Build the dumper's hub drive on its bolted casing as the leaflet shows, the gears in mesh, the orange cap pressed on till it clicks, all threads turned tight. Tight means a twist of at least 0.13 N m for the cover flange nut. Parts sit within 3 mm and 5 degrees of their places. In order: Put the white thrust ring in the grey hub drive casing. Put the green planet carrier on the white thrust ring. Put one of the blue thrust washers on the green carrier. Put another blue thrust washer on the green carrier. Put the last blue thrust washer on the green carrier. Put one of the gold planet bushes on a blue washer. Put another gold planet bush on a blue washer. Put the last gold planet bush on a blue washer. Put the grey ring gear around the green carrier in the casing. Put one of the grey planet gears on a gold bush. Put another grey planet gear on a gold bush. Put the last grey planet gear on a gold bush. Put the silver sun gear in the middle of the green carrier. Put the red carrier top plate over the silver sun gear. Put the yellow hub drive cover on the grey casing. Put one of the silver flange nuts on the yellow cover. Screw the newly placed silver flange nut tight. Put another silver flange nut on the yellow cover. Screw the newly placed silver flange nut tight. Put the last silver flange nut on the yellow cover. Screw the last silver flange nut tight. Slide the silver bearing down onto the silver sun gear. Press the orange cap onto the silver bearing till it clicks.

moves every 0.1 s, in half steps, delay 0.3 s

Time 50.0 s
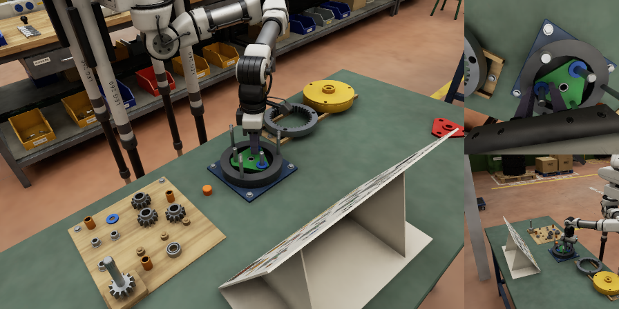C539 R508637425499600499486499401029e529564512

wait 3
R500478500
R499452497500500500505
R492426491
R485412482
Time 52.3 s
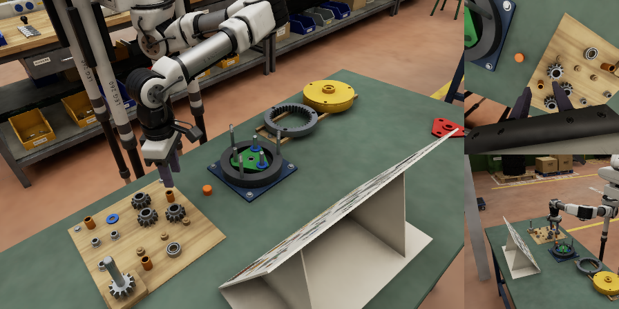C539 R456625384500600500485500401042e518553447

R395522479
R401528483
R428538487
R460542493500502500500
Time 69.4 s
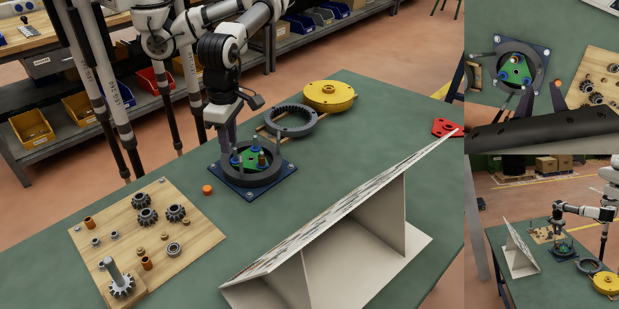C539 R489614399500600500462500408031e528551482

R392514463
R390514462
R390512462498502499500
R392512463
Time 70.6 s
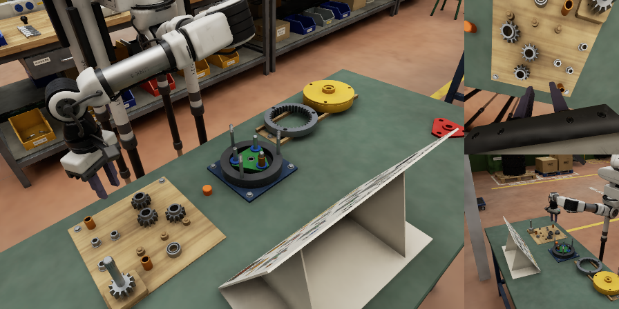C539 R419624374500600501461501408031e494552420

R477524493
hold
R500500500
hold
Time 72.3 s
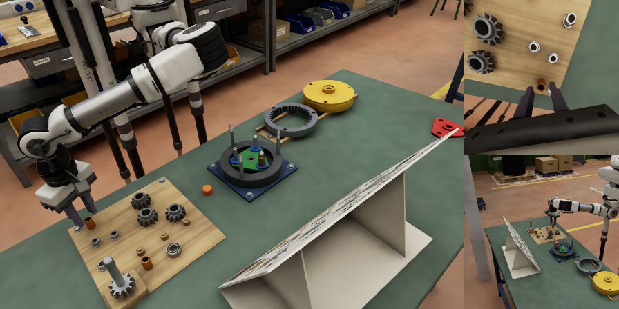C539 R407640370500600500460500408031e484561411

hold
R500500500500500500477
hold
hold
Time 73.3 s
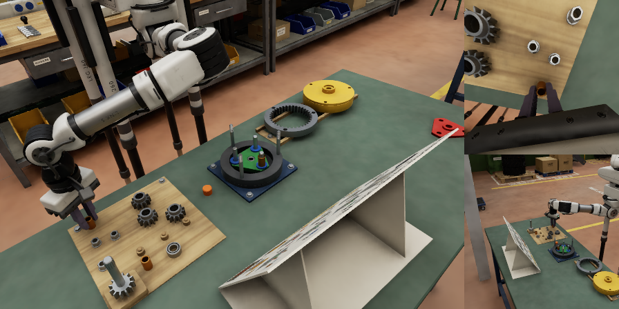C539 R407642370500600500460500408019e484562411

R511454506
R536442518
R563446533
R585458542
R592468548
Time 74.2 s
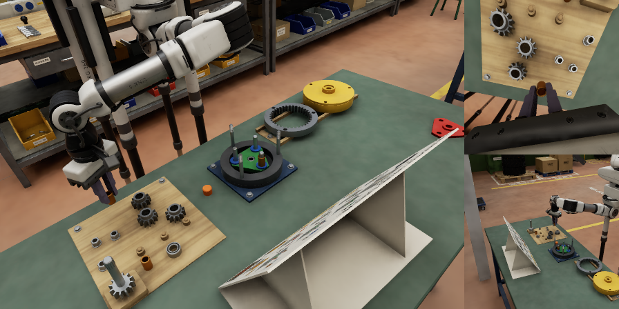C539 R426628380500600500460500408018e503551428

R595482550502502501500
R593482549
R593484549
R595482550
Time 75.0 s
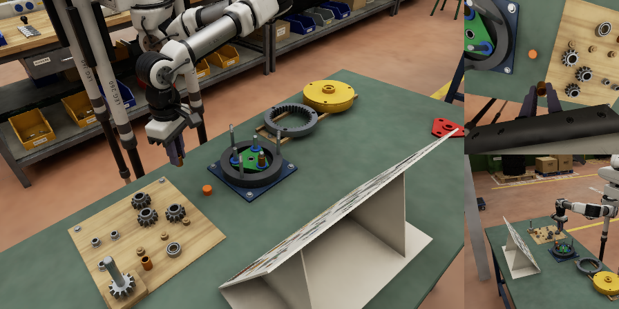C539 R466620401500600500459500409018e526548471

R595484550
R595488550
R595494550
R590500548
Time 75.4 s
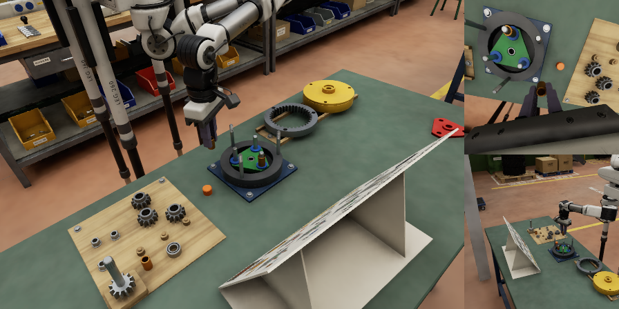C539 R485617412500600500459500409018e528549493

R570514537
R546524525
R522518511
hold
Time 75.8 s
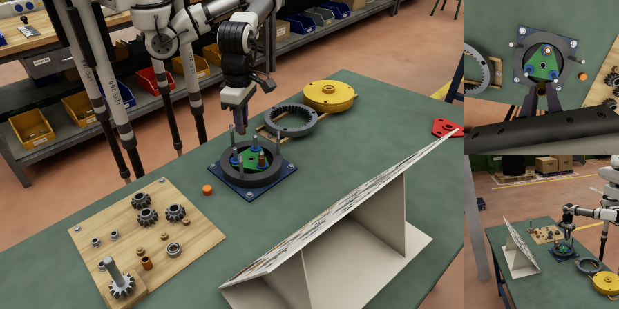C539 R502616421499600500459499409018e527552508

hold
hold
hold
hold
R500500500
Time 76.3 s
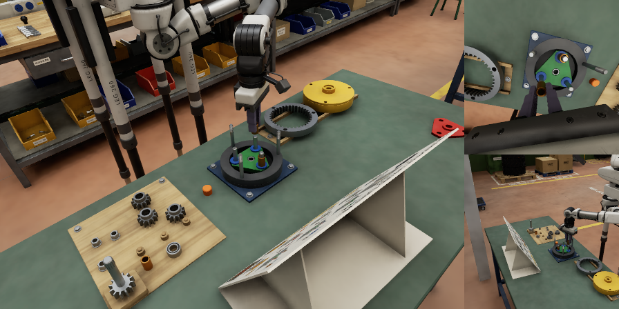C539 R508619425500600500459500409018e527554512

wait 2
R499508502501502498500
R499518502499502497500
R499524502
R502524501
R500532500
R500540500
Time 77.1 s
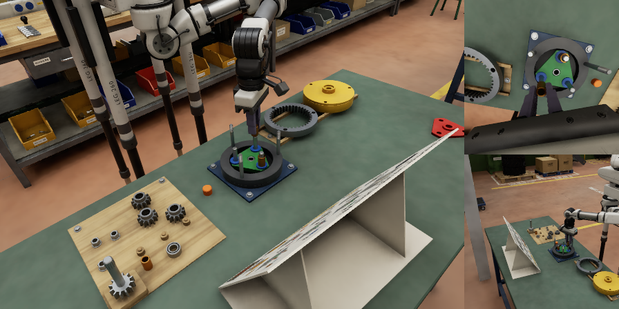C539 R508621425501600499459500409018e527555512

R500542500
R500536500
R500522500
hold
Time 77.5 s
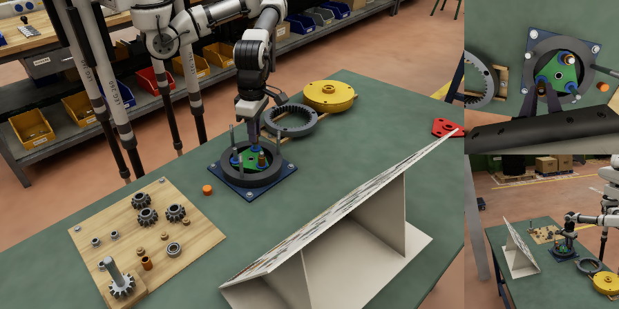C539 R508629425501600499459500409018e528558512

R500502500
hold
R500502500500500500510
R500502500500500500508
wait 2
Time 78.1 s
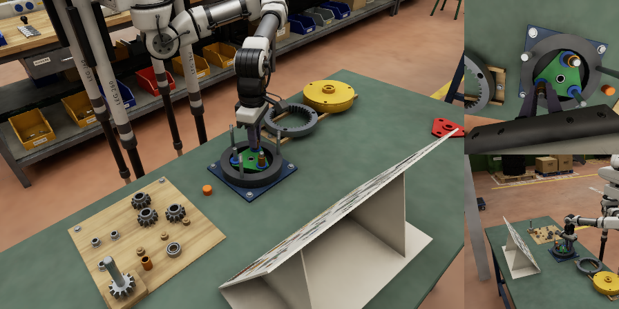C539 R508632425501600499459500409018e528560512

hold
hold
hold
hold
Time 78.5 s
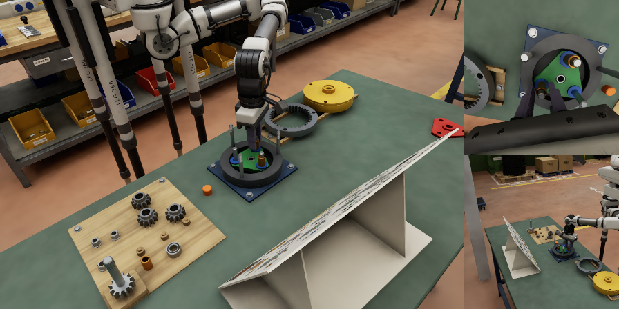C539 R508633425501600499459500409028e528561512

hold
R500478500
R500454500500498500500
R499436497500496500500
R493434489500490500505
R475442467500482500500
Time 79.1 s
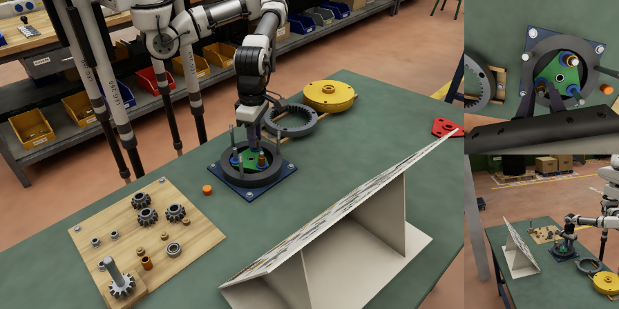C539 R508628425501600499459500409026e528558512

R458454442500476500500
R443472423500474500500
R437490415500476500500
R436502412499478502500
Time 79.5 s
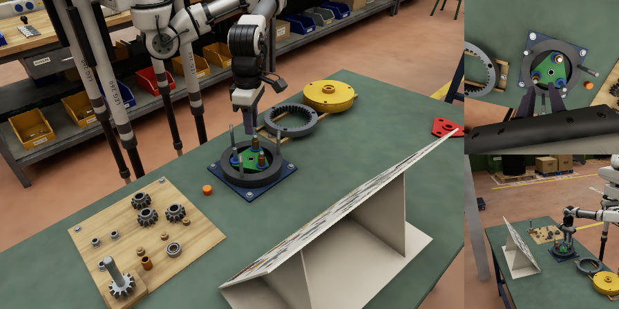C539 R505617420501600499468500405026e527553509

R436508412499478502500
R435510414500476500500
R435512414500474500500e487522391
R435512414498472499500e482530393
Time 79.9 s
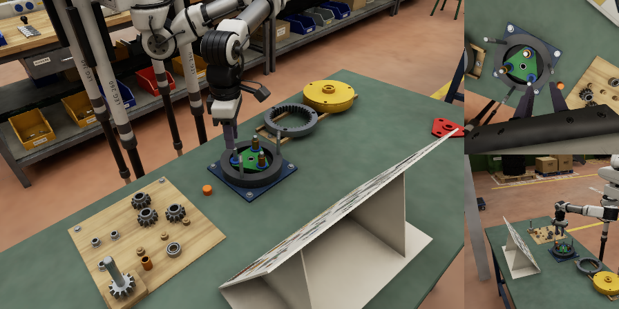C539 R492615403501600500485500401031e528548487

R435514414497472501500
R435512414498474499500
R435512414498474499500
R436512412498476499500
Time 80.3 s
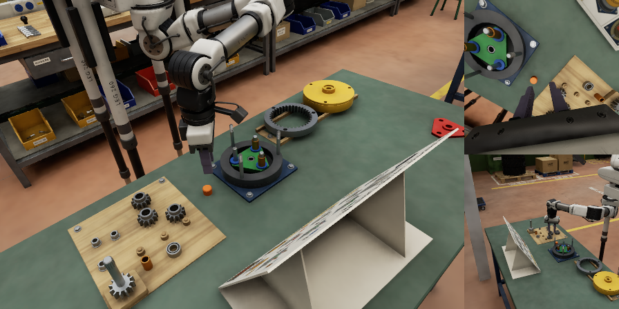C539 R477618382500600500506500400031e523552458

R438514413500476500500
R437516415499480502500
R437518416497482501500
R438524417498480499500
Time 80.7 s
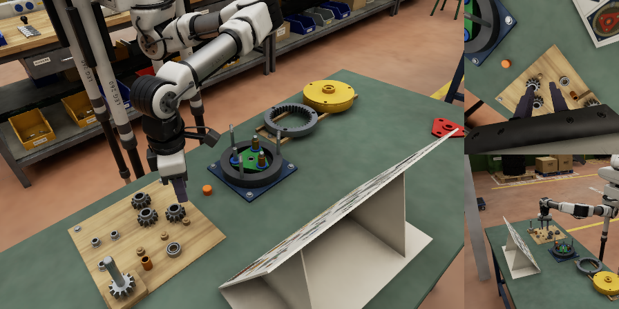C539 R464620364501600501524501403031e512553438

R444530421498478499500
R458536442498480499500
R474534464498482499500
R488522484
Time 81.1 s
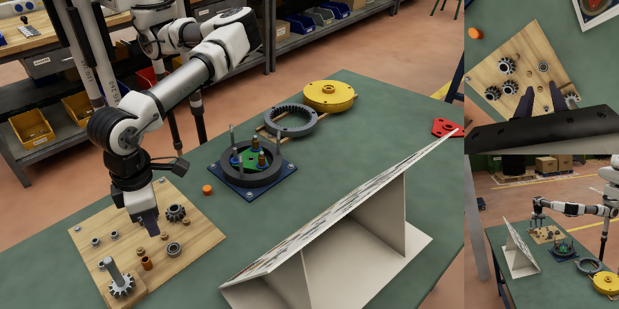C539 R453624348500600501537501407031e502557425

hold
hold
hold
hold
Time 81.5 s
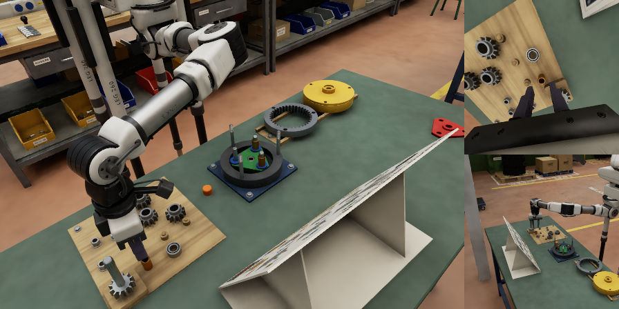C539 R448630341500600500546500411031e494561417

hold
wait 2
R502518501499498502500
R502536501
R502546501
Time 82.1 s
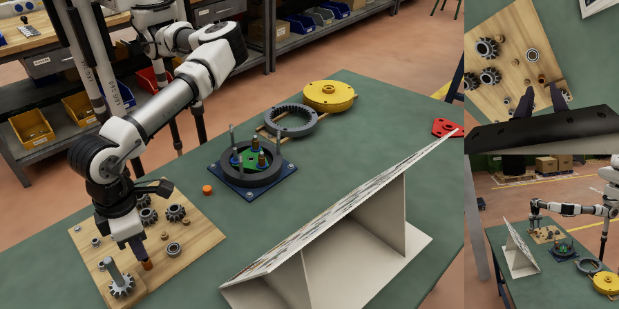C539 R448630341500600500546500411031e494561417

R498546499
R500538500
R500528500
hold
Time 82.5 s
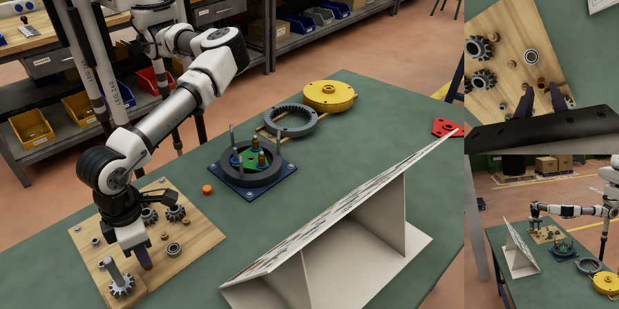C539 R448637341499600500547500412031e494564417

R499504502
hold
R500500500500500500477
hold
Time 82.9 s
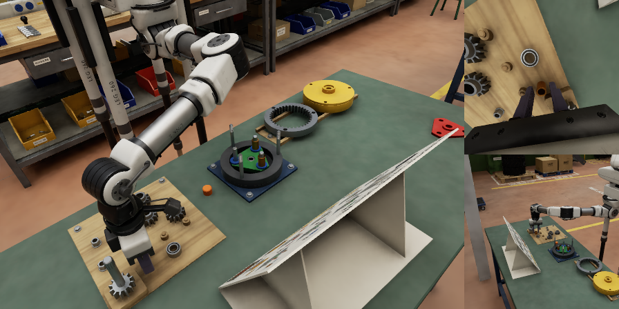C539 R448642341499600500547500412031e494567417

hold
hold
hold
hold
hold
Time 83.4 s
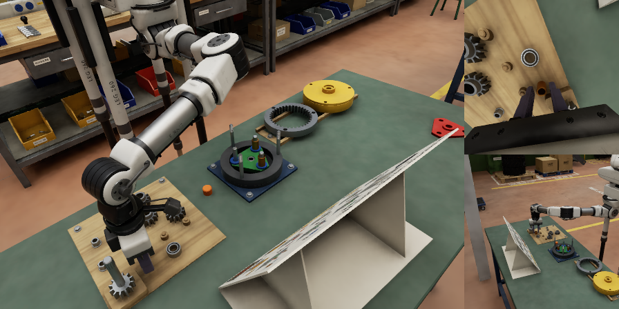C539 R448642341499600500547500412019e494567417

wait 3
R502476501
R506450506
R520436530
R536438558
R553448578
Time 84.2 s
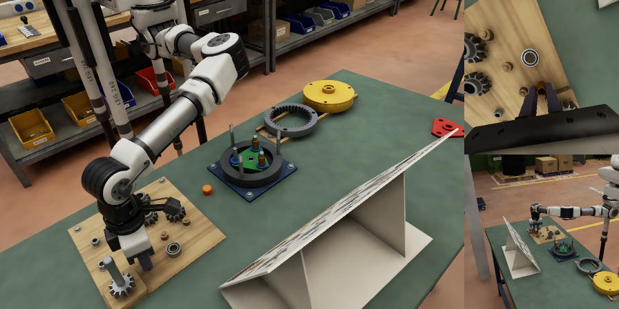C539 R448640341499600500547500412018e495567417

R560458589502502501500
R563468592
R562472594
R564476596
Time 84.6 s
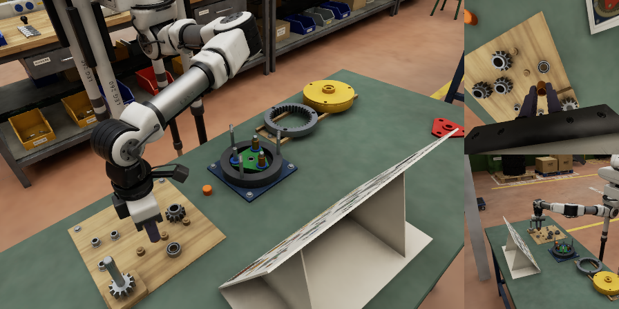C539 R455628352500600499547499412018e504558426

R564478596
R564476594
R564476594
R564478596
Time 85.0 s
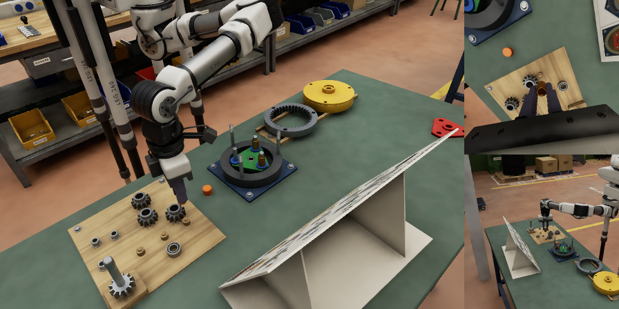C539 R467622371500600500546500411018e517552446

R564480596500502500500
R564486596
R561494591
R548510572
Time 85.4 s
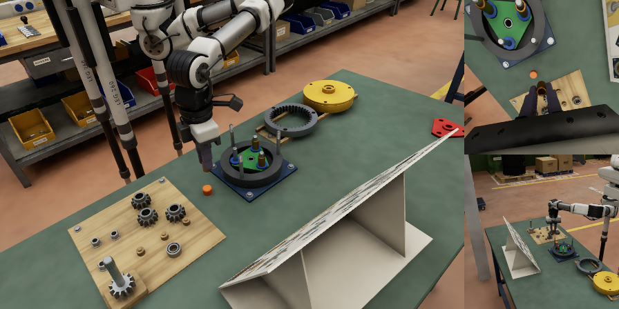C539 R482617394500600500546500411018e526547475

R533520548
R515518524
hold
hold
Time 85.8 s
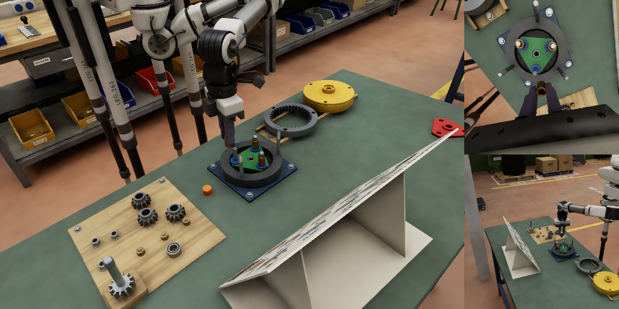C539 R493617411500600499545500411018e528549495

R500500500
hold
hold
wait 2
R502508501
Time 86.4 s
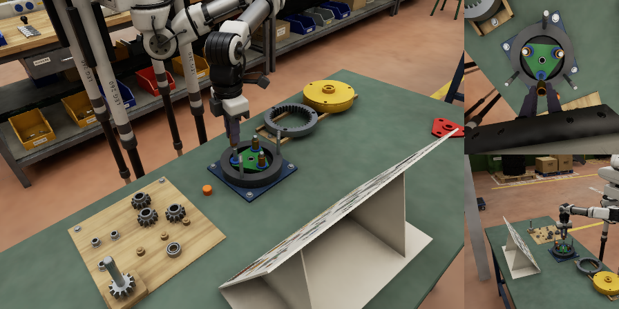C539 R494618413500600500545500411018e528549496

R501518503
R501524503
R501524503501500498500
R500530500
R500540500
R500542500
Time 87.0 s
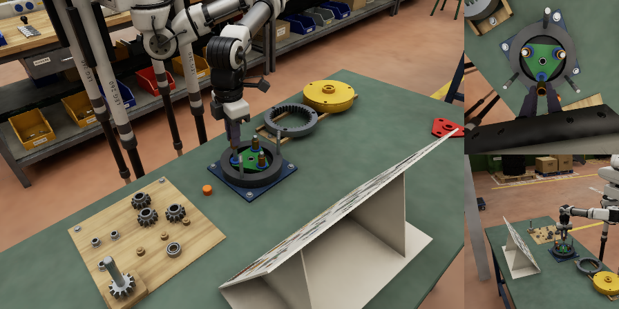C539 R494621413500600500545500411018e528551496

R500538500
R498524499
hold
hold
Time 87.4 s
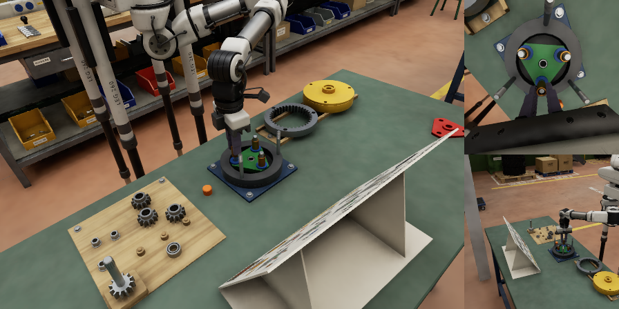C539 R495630413501600500545500411018e530555494

R500502500500500500510
R500502500500500500508
hold
hold
hold
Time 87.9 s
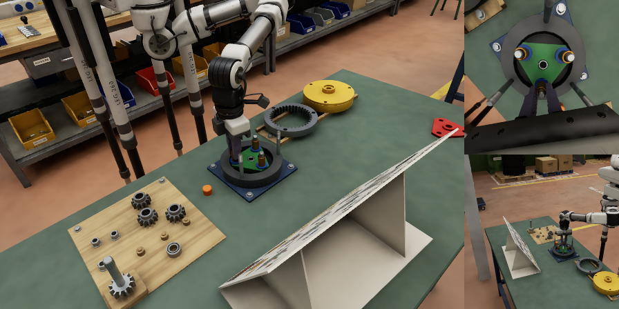C539 R495632413501600500545500411018e530555493

hold
hold
hold
R500476500
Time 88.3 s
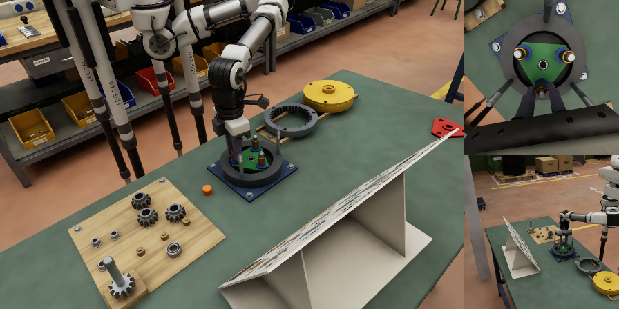C539 R494632413501600500545500411026e530555493

R500452500
R502438501
R502436501
R501436503501502503500
R508440509501504503540
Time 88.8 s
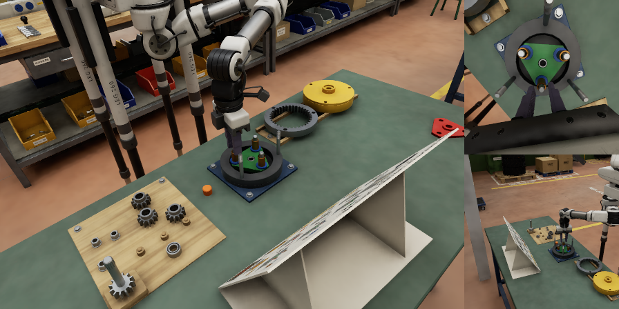C539 R495624413501600500545499411026e529551495

R526456531500508500540
R547474555500512500540
R561494572500512500540
R567508578500510500540
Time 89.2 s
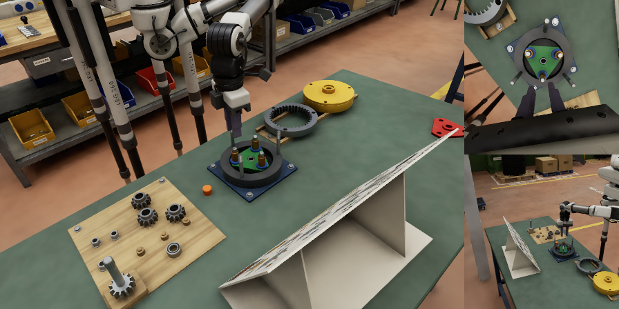C539 R497612416500600500542500409030e527547500

R570518582500510500531
R570522583502510501500
R568526583502510501500
R568528581501510498500
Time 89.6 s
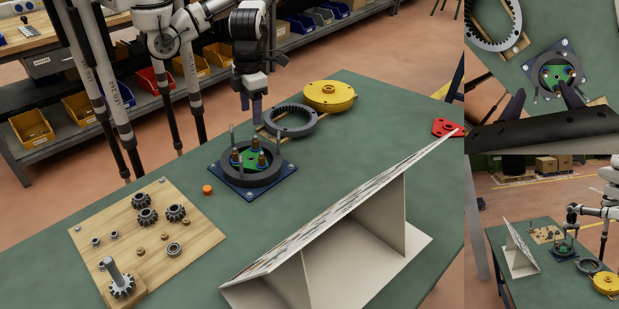C539 R508612430500600499535499407066e524550516

R568528581501510498500
R567530580502510501500
R565536578502510501500
R561542572500510500500
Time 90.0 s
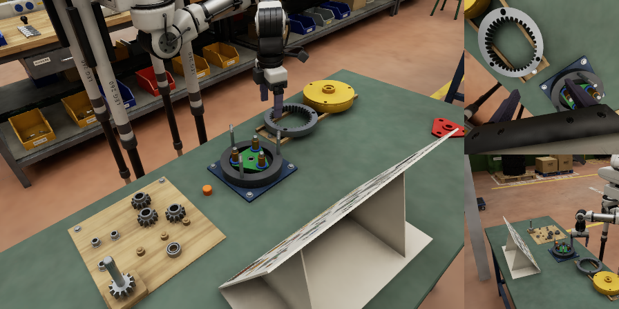C539 R523617447500600499528499404090e518557535

R547542555501510498500
R529540535501510498500
R512524514
R503510505
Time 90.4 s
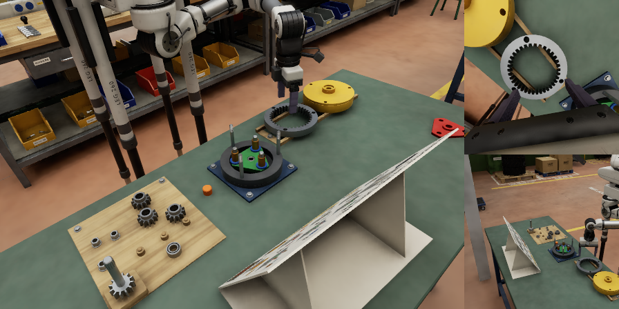C539 R537626464500600499520499402090e509565549

R500500500
hold
hold
hold
hold
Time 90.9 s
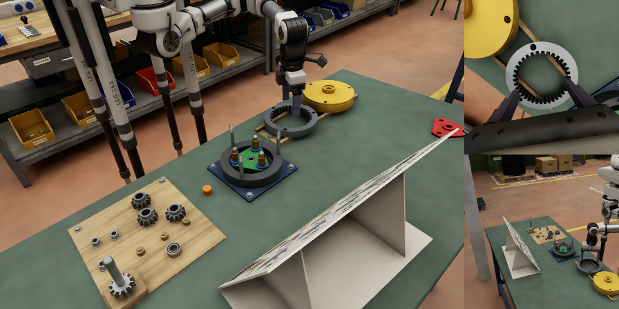C539 R538629466500600499518499402090e508567551

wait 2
R500518500499500502500
R503538499
R503548499499500502500
R500548500
R500540500
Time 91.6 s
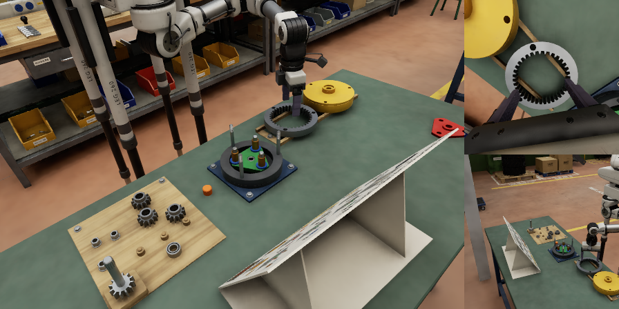C539 R538631466500600499518499402090e508567551

R500530500500500500520
R500518500
hold
hold
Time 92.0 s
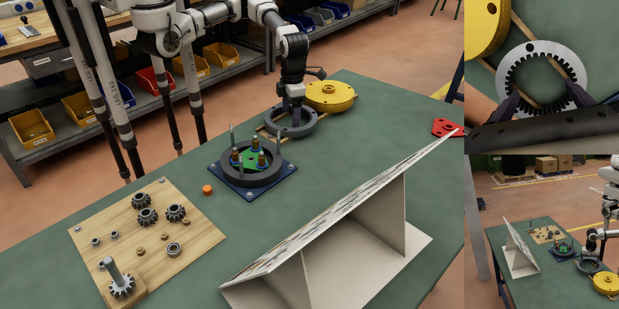C539 R538640466499600499518499402090e509572550

R500502500500500500500
hold
hold
hold
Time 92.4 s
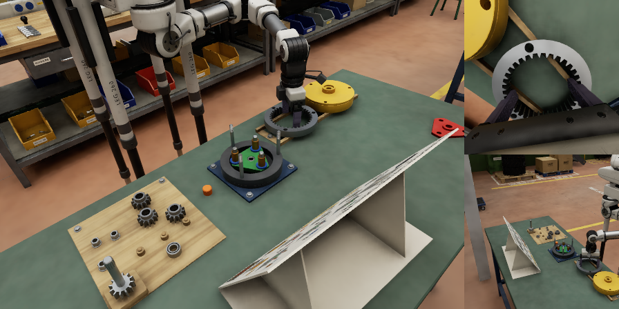C539 R539642466499600499518499402099e509573550

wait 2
R500476500
R497450497
R492414485
R480394470
R467398452
